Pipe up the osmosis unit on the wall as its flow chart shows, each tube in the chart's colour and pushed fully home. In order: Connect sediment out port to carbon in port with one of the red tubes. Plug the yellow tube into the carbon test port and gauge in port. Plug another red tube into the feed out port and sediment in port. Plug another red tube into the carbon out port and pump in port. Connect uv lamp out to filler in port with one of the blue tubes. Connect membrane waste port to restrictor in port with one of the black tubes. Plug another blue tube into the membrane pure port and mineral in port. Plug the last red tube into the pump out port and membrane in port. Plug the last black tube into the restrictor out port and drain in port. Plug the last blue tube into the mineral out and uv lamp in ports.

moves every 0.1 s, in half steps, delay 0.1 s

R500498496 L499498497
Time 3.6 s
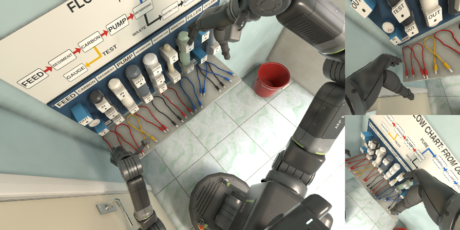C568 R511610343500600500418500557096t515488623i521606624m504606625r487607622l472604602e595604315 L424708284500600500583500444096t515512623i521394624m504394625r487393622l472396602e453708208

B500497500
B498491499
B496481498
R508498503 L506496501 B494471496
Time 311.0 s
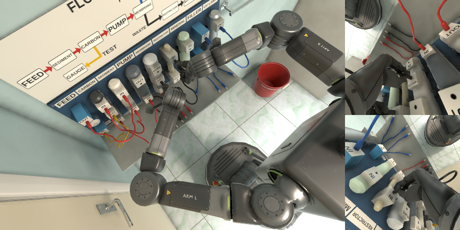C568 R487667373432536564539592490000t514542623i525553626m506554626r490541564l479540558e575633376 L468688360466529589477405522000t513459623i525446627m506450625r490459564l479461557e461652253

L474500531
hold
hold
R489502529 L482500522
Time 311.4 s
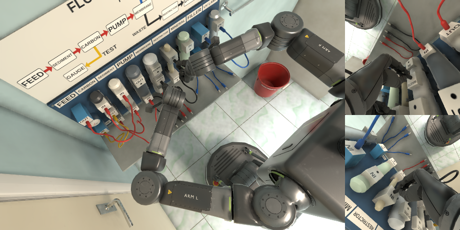C568 R486667374432536564539592490000t514544623i525554626m506555627r490541564l479540558e575633375 L468688360466529589477405522000t512459623i525445627m506449625r490459564l479461557e461652254

R494500517 L489500514
R500498507 L496500507
R504498498m500493497 L501498503i498508497
R504496498t502499500i499499499m500497498 L503498502t503500500i498503498m500499499
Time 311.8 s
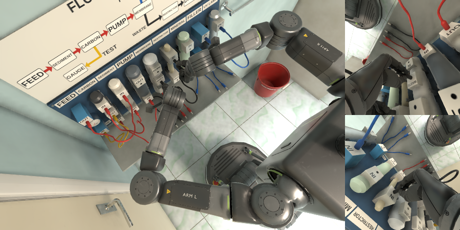C568 R487667374432536564539592490000t514544623i525553626m506554627r490541564l479540558e575632376 L468688360466529589477405522000t512459623i525446627m506450625r490459564l479461557e461652252

Rt501490501i499507500m501506499r500499501l500500501 Lt503507501i499494499m501490500r500501501l500500501
Rt501485501i500512500m501512499r500500502 Lt502512501i500489499m500485500r500500502l500500502
Rt500485501i500512500m500512499l500500502 Lt502513501i499489499m500485501r500500502
Rt500492501i500511500m500511500r500499501 Lr500500502l500500502
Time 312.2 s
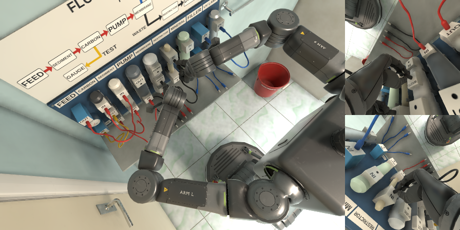C568 R486667373432535565538592490014t515533624i525561625m506561625r490541566l478540558e575632376 L468688360466529589477405522014t515468624i525438626m506438625r490459565l479461559e461652252

R504498500i499504500m500504500r500499501l501499501 Lt500503500i499497500m500497500
Ri499500500m501500500l501499501 Ll501500501
Rm500498500 Li500501500r499501500
hold
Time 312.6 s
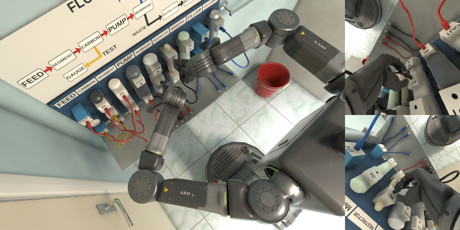C568 R487667373432535565538592491024t515527625i524566625m507567625r490540567l479539560e575632376 L468688360465529589477405522024t515473624i524434625m506433625r490460567l479461560e461652251

hold
R506496499r500500499 L501498498
R512496496 L504498490l500500499
R531494481 L513498468
R555490461 L525496438
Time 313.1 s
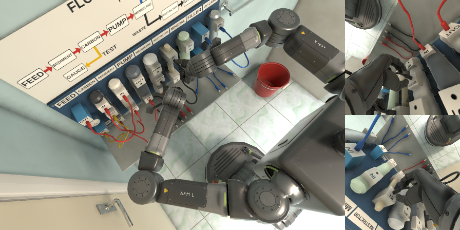C568 R489667372432535565538592490024t515527625i524566625m506566625r490540566l479539560e576632377 L469688358465529589477405522024t515473624i524434625m506433625r490460566l479461560e461652249

R586486431 L543494402r501500500
R607482411497502501500t500501500e528468515 L557492375499498497500t500498500i500501500m500502500e499488400
R616486401489510507500t500506498i500498499m500498499r500500499l500501499e527448510 L569494364500490486500t501493498i500503499m500503499r500499499e505484394
R614492404477520514500t500501500i500498500m500499500r500500499e525444506 L572496370499480471500t500499500i500501500m500501500e509484402
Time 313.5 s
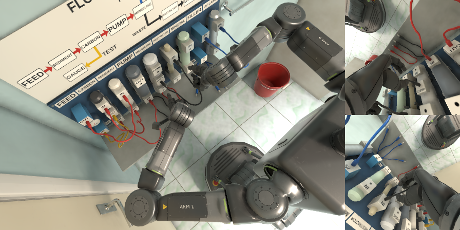C568 R506664357433535565537592488022t515529624i524566625m506566625r490540566l479539560e581627380 L478687337464529589474406521020t515471624i524435625m506435625r490460566l479461559e460650232

R607518419463534522500t500505499i500498500m500498500l500500499e529474514 L575512396496466450500t501493498i499503499m500503499e511494426
R600544442448546526500t501510497i499496499m500495498r500500497l500500498e540520527 L575532422489456434500t501486496i499507498m500506498r500500497l500500498
R592578473435558528500t500499500i500501500m500500501r500500501l500500501 L575556455483444421500t500499500i500501500m500501500r500500501l501500500
R586600502424566528500t500495501i500501500m500501500r500500501l500500501 L569572484476436414500t499507502i501497501m500497501r500500501l500500501
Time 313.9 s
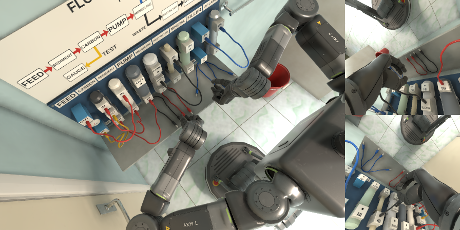C568 R526671345444545570514588454011t516536622i523563624m506562624r490540564l479539558e589628384 L491693319457549576436424513006t516460621i523440624m506439623r490460564l479461558e462650222

R581624529415574522500m500503501 L564588511468430412500m500496502
R576636548411578518500m500501500 L557592529461428412500
R574642556410578508500e691622518 L554594534454430419500
R575640557412576501500e693600493 L553588533451434424500
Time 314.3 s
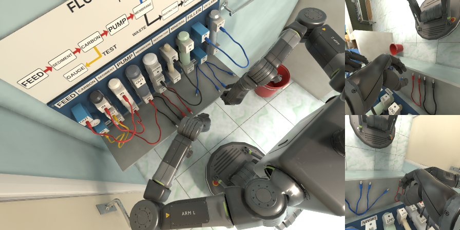C568 R541698352470577556472549418020t515529624i523564625m506565625r490540566l479539559e619654393 L503712322469586541405471487020t515470624i524436625m506435625r490460566l478461560e462661233

R573630553417570493500e669576476 L547578527450442436500e512548564
R571620552423562487500 L540566523455452448500
R560598544434550485500 L529546518466466464500
R549580538446540485500 L520532510476478478500
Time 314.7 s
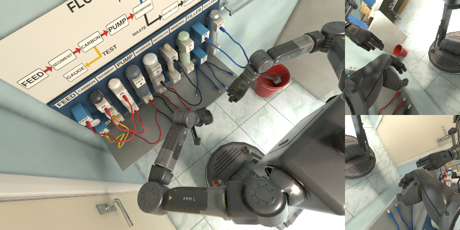C568 R555722360493598518438510422021t515529624i523564625m506565625r490540566l479539559e646665388 L512726325495600505408498460020t515471624i524436625m506435625r490460566l478461560e465669244

R533554523464528489500 L510514504489488488500
R520532513479516492500 L503506499
R508512503
R503502499498502499500
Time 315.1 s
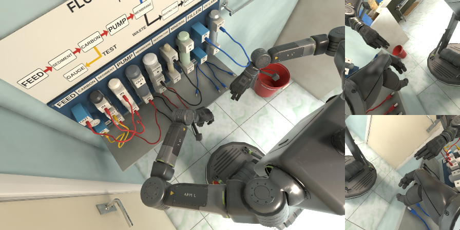C568 R560730363500600500428500430021t515529624i523564625m506565625r490540566l479539559e651667385 L513728326500600500411500455020t515471624i524436625m506435625r490460566l478461560e466671245

hold
R501498498500500500500
hold
hold
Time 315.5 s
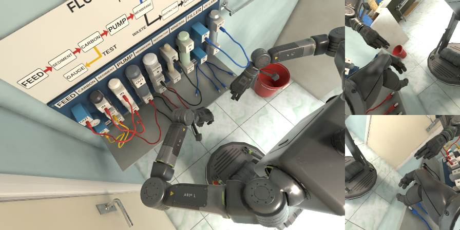C568 R560730363500600500428500430021t515529624i523564625m506565625r490540566l479539559e651667385 L513728326500600500411500455020t515471624i524436625m506435625r490460566l478461560e466671245

hold
hold
R498498496 L499498497
L498498496
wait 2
